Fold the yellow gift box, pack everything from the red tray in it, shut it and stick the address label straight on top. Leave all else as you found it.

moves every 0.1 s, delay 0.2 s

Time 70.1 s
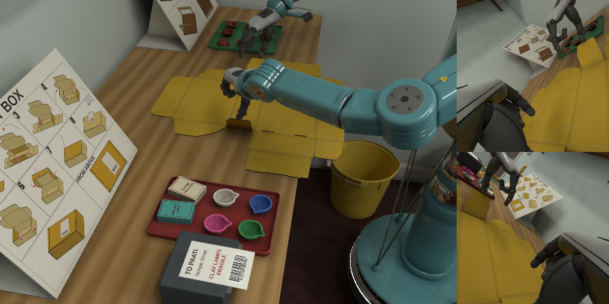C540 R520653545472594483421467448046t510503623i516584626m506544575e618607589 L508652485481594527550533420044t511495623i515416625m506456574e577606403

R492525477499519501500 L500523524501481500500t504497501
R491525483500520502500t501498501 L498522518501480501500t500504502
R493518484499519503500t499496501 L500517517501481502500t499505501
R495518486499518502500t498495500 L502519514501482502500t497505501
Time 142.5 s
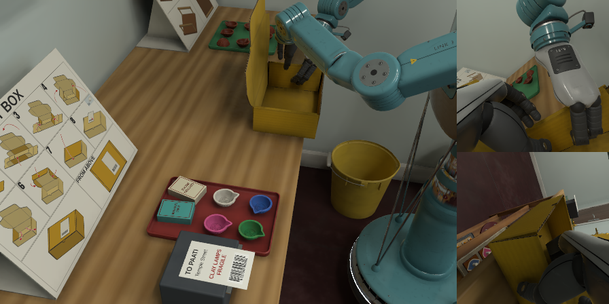C540 R555668538454588508483500401012t518537623i521564624m504562625e633607601 L545651533499598517505517402029t515475624i521431625m504431626e579614439

hold
hold
hold
hold
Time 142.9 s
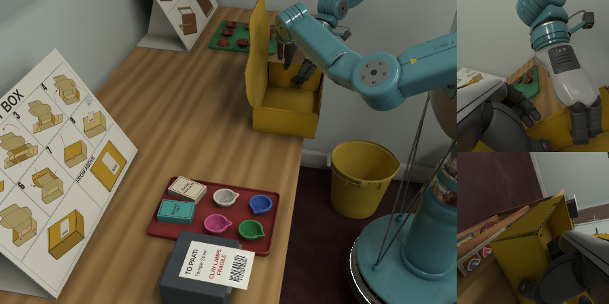C540 R555668538454588508483500401010t518538623i521564623m504562625e633607601 L545651533499598517505517402029t515475624i521431625m504431626e579614439

hold
hold
hold
hold
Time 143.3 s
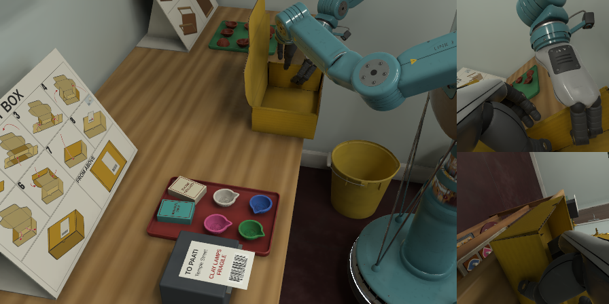C540 R555668538454588508483500401009t518539623i521563623m504562625e633607601 L545651533499598517505517402029t515475624i521431625m504431626e579614439

hold
hold
hold
hold
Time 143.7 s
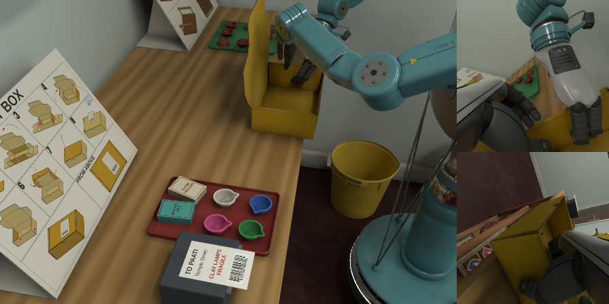C540 R555668538454588508483500401008t518539622i521563623m504562625e633607601 L545651533499598517505517402029t515475624i521431625m504431626e579614439

hold
hold
hold
Rt503524489i499486495m500489497
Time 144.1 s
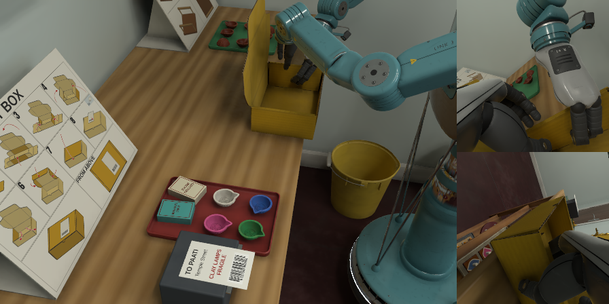C540 R555668538454588508483500401007t518540622i521563623m504561625e633607601 L545651533499598517505517402029t515475624i521431625m504431626e579614439

hold
hold
Ri500487495
Rm501490496
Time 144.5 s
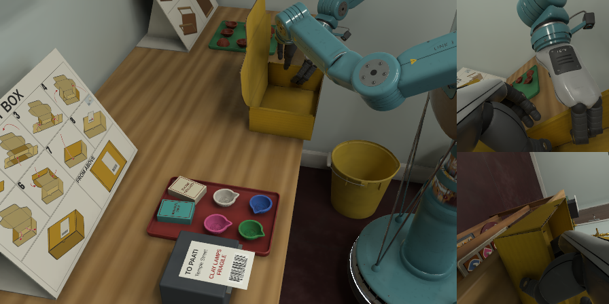C540 R556668537454588508483500401003t518543622i521561623m503560626e633607601 L545651533499598517505517402029t515475624i521431625m504431626e579614439

hold
L499505500
L499511500500501500500
L499513500
L499512499
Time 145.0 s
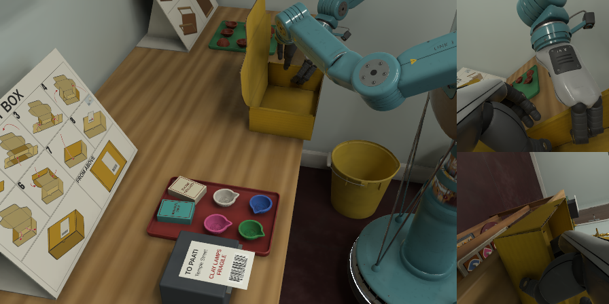C540 R555668537454588508483500401003t518542622i521561623m503560626e633607601 L544652533499598517504517402029t515475624i521431625m504431626e579614439

L499511498
L499513497
L499515497
Li499500501
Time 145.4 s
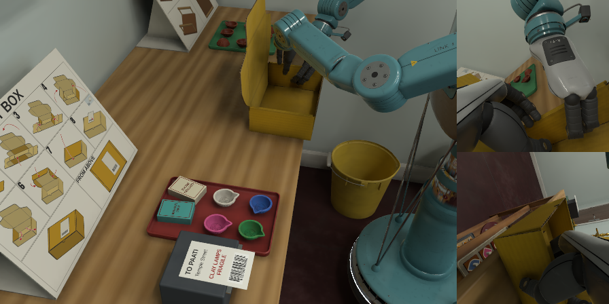C540 R556668537454588508483500401003t518542622i521561623m503560626e633607601 L544655533499598519504519402029t515475624i521431625m504431626e580615439

Lm499500500
hold
hold
R500501500
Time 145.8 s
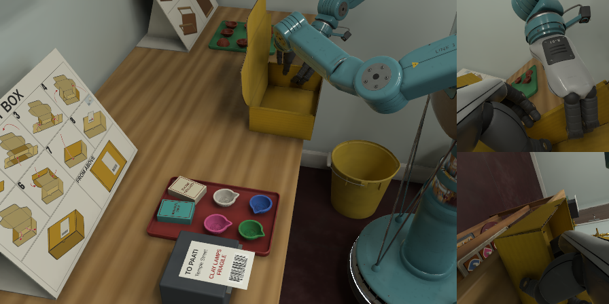C540 R556668537454588508483500401003t518542622i521561623m503560626e633607601 L544655533499598521503521402029t515476624i521431625m504431625e580616439

Li500499502
Rt502514494i499491497m501493497 Lm501500500
R500500500t500503499i500498500m500498500 L499516496
Rt500499500i500501500m500501500 L499517496
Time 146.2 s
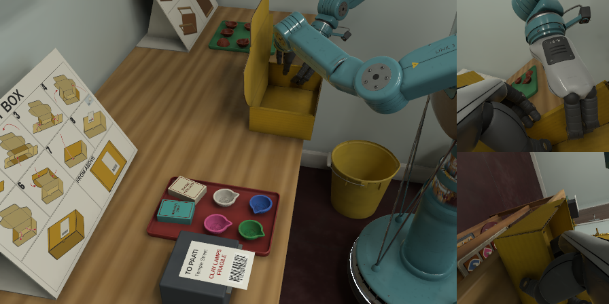C540 R556668537454588508483500401003t518542622i521561623m503560626e633607601 L544655533500598521503521402029t515476624i521431625m504431625e580616439

Rt500499500i500501500m500502500 L498518496
R499500500t500499500i500502500 L498520496
Rt501499500i500503500m500503500 Li499500500
Rt501498500i500504500m500503500 L498521496
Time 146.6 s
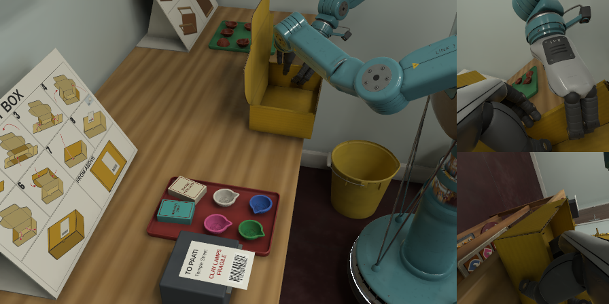C540 R556668537454588508483500401008t517540622i521563623m503562626e633607601 L544655533500598522503522402030t515476624i522430626m504431625e580616439

Rt501498499i500502500
Ri500499500 Li499502500
Ri500497500
Ri500496500 Li499504500
